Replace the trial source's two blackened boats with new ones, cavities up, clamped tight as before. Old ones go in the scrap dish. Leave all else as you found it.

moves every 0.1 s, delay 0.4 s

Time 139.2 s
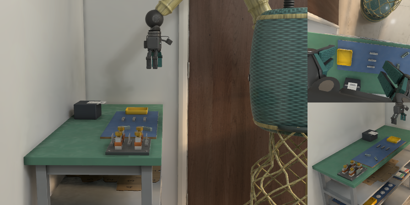C509 R502543751499600500480500402112e592406764

hold
B500500504
B500500514
B500500528
R499500498 B500500542
R499500497 B500500553
B500500562
B500500569
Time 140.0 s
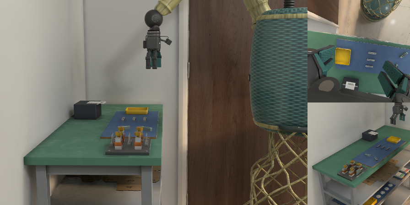C509 R500543745499600500484500401112e588406762

R500500499 B500500574
B500500575
B500500574
B500500570
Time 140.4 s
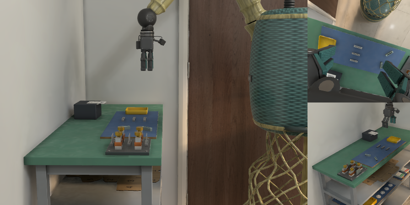C509 R492543716499600500502500400112e576406749

B500500562
B500500552
B500500541
B500500528
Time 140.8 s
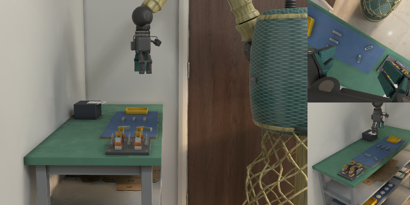C509 R490543679499600500524500403112e564406730

R500499502 B500500514
R500499503
hold
hold
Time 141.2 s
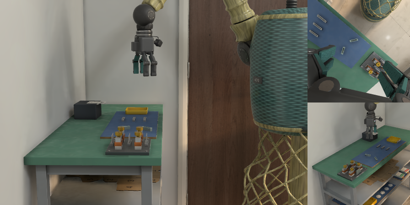C509 R492543658499600500536500407112e560406718

hold
R497502491500512500460
R493504481500525500460
R489507470501537500460
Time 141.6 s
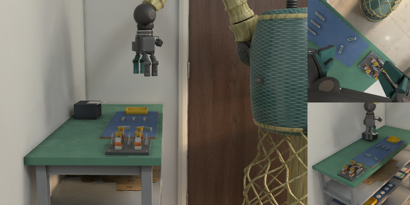C509 R492543658499600500537500407112e560406718

R487509464501546500460
R486509462500550500471
R486509463500550501500
R486508465500547501500e503519455
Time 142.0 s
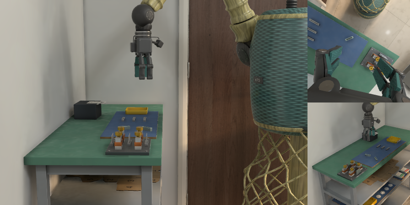C509 R489545651500600500504500400069e561407705

R487508467500545501500e489516478
R487508469500543500500e484515487
R487508470499542500500e484515487
R489508468499543501500e482516491
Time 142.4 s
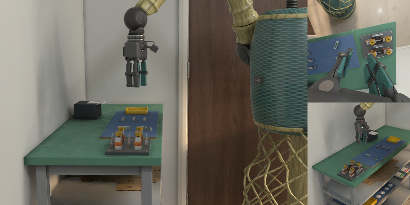C509 R483549635500600501436501423040e565415679

R489508467500543501500e480516494
R488509469500543501500e481518490
R486515470500543500500e481521486
R487523468500544500500e481526482
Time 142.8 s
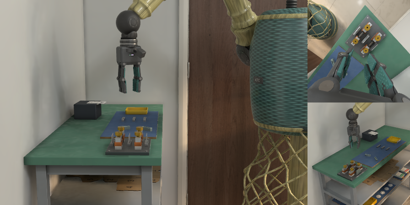C509 R478552622500600500403500476040e558422674

R490528474500535501500e482525484
R495529485499521501500e488520487
R498524495499510501500e493514490
R500517499
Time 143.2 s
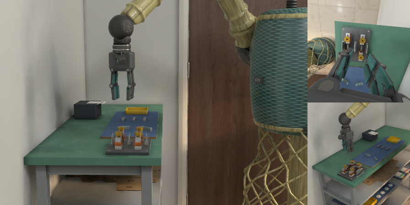C509 R472559608501600501408500540040e549431668

R500510499
hold
hold
R501499501
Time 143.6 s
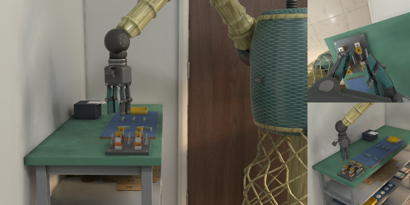C509 R470569604500600500418500557040e545438663

hold
hold
hold
hold
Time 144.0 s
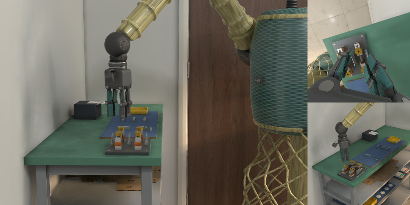C509 R470570604500600500418500557040e545439663

R501499499
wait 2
R500500500
R499503500500500500493
R499513498
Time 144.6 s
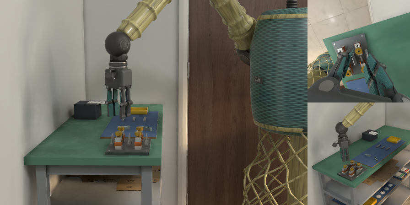C509 R470570604500600500418500557040e545439663

R499524496
R499531496
R499530497
R500523499
R500515500e493508499
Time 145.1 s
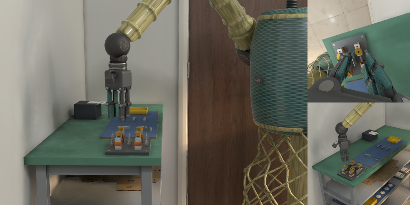C509 R470574603500600500418500557033e543442661

hold
hold
hold
R500500500500501500481
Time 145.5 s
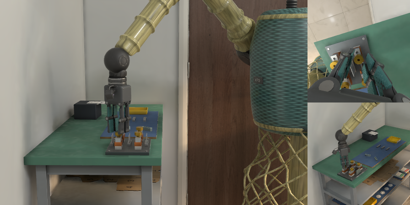C509 R470585602500600500418500557033e540448658

R500500500
R500500500500500500500
hold
hold
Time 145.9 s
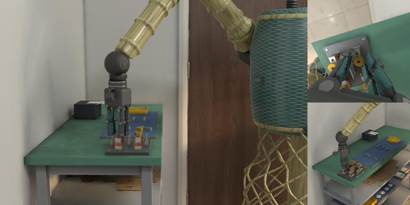C509 R470586602500600500418500557032e539448658

hold
R500500500500476500500
R500500501500452500500
R500500501500442499500e473501530
R500500501499442499500
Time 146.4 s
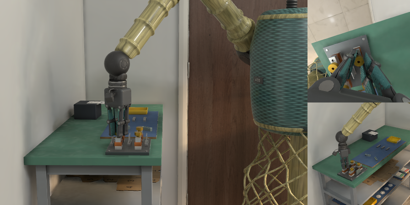C509 R470586602500600500418500558021e539448658

R500500501499442499500e471506533
R500500500500442499500
R500500500500442499500e473511530
R500500500500443499500
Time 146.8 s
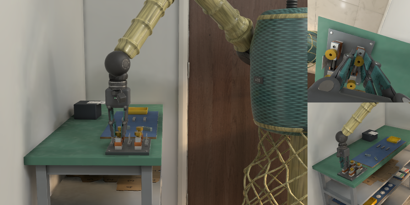C509 R470586602499600500401500484021e530448668

R500500501500443498500
R500500501500442498500e474517529
R500500501500442499500
R500500501499442499500e477519526
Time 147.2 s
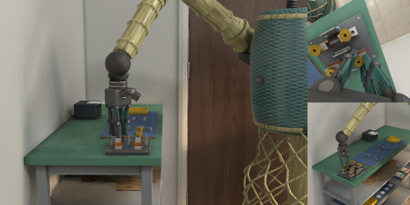C509 R470586602499600500448500415021e520452681

R500500500499443499500
R500500500499443499500e480522524
R500500500500442499500
R500500501500442499500e483522520
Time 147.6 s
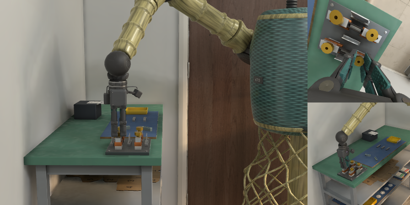C509 R470586602499600501531501405021e510459692

R500500501499444499500
R500500501499445499500e486520517
R500500500500445499500
R500500500500445499500e488521513
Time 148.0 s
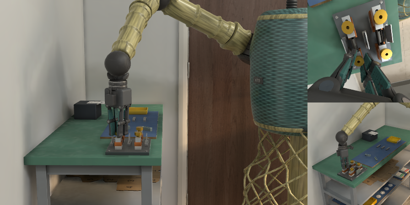C509 R470586602499600501592501461021e503467700

R500500500500445499500
R500500501500445499500e491519511
R500500501500445499500
R500500500500447499500e493517508
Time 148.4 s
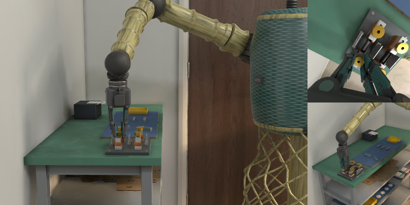C509 R470586602499600500591501541021e498475707

R500500500500447499500
R500500500500447500500e494515507
R500500500500448500500
R500500501500448499500e495514506
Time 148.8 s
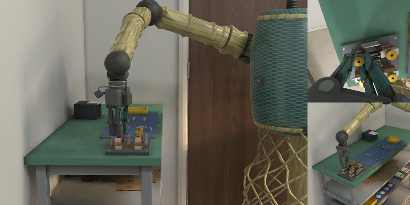C509 R470586602500600500534500594021e495483711

R500500501500452499500
R500500501500471500500
R500500500500490500500
Re499504501
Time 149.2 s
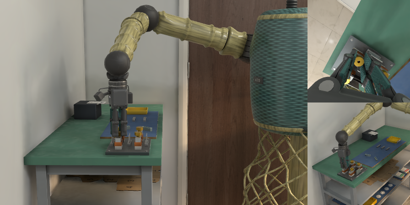C509 R470586602500600500457500591021e493488714

hold
hold
R500500500500500500500
hold
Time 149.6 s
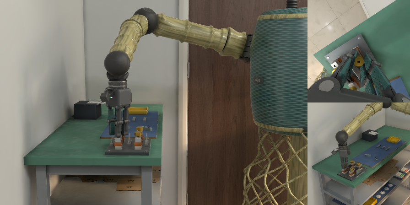C509 R470586602500600500435500576021e492490714

hold
hold
R500500500500501500512
hold
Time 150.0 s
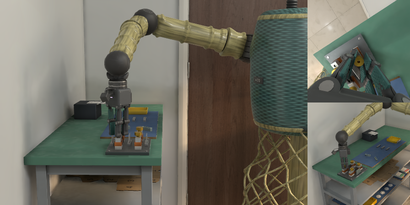C509 R470586602500600500435500576021e492491715

hold
hold
R502499499500502500500
R501495499500519500500
R501490500500539500500e504486497
